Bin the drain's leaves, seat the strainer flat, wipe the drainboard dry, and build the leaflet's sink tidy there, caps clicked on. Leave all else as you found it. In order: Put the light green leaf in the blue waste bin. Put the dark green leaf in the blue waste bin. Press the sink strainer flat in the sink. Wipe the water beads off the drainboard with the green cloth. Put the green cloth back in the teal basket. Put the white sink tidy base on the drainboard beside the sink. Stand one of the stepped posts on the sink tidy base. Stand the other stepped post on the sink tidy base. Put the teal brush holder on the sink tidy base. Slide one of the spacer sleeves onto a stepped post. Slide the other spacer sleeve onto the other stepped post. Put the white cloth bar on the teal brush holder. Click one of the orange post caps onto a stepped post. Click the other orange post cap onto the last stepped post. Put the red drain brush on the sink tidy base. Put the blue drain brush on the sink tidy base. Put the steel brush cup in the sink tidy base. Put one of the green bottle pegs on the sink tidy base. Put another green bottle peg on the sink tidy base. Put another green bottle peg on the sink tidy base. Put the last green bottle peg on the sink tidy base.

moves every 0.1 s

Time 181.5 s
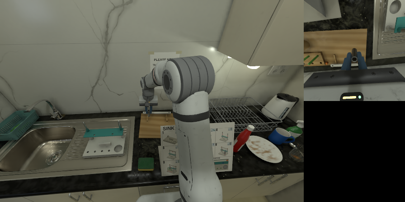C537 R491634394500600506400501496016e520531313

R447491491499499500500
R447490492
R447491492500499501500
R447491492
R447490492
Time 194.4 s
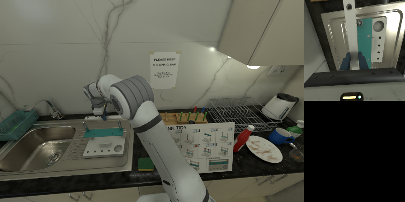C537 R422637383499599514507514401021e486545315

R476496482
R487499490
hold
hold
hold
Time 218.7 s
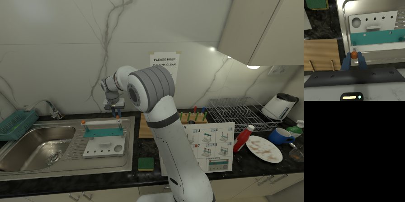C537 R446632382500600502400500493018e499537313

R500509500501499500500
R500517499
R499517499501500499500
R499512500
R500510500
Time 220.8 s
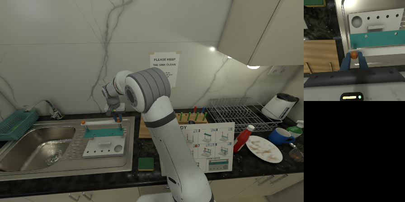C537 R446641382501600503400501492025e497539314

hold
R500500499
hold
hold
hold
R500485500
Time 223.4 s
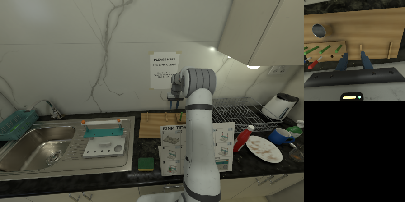C537 R543646421500600497400500497036e537547337

R551508519499501500500
R551508520
R550508520
R550508519
R550508519499501500500
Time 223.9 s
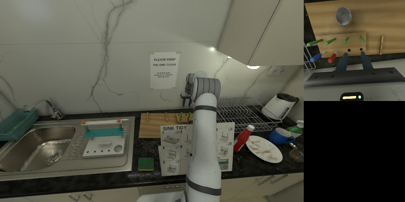C537 R571650432500600496400500498036e551560347

R550507520
R549507519
R540504515
R529501511
R515500506500500499500
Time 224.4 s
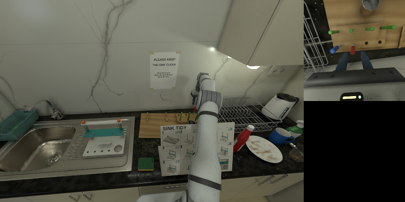C537 R591652440499600495400499499036e562580355

R505500502
hold
hold
R501513500502500500500
R501525500
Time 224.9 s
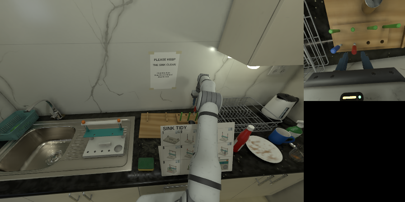C537 R592656440500600496400500499036e563581355

R501528499501500500500
R500522500
R500512500
hold
hold
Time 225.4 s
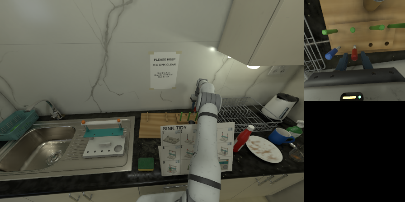C537 R592664440500600496400500499036e564583356

R500499500501500500464
hold
hold
hold
hold
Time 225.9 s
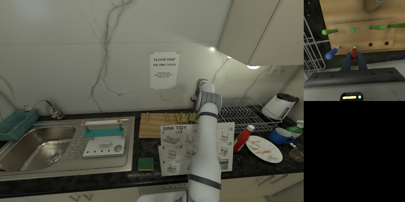C537 R592664440500600497400500499017e564582356

hold
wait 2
R500487500
R500474499
R500469499
R498474499
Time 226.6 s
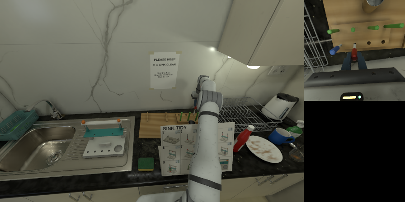C537 R592655440500600497400500499016e563579355

R487483498
R475491495
R467495493
R465496493
R464496493
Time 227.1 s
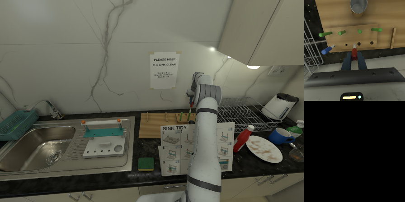C537 R579650437500600497400500499016e556569351

R462495493
R461495492
R462495492
R464496491
R464495489
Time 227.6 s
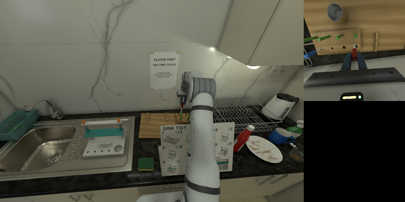C537 R559647433500600497400500499016e546560347

R465495485500499500500
R467495482
R467495480
R466495478
R462495477500499501500
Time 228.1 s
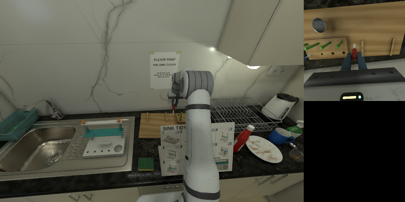C537 R541645423501600498400501498016e537549339

R458494475
R455493473
R453493471501500500500
R452493471501499500500
R452493471
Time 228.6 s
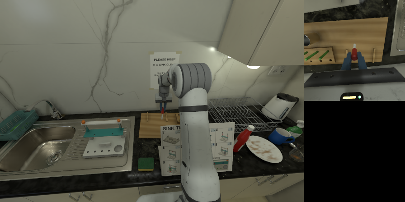C537 R517642409501600499400501497016e527539327

R452494472
R453494472
R453493472500499501500
R452492472
R452493472
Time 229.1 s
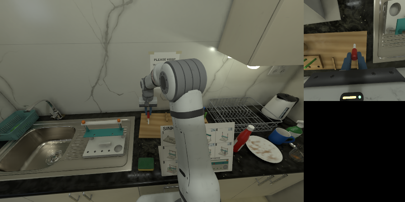C537 R491638393500600499400500495016e517534317

R453493472500499500500
R454493472
R455493473
R460494477500499501500
R465495480
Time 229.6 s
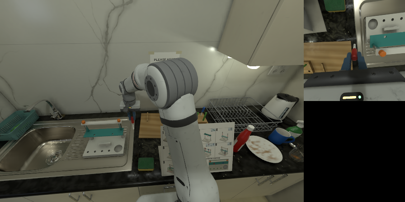C537 R467635379500600500400500494016e509532309

R468495482
R467495483
R466496486
R465496490
R464497494501499500500
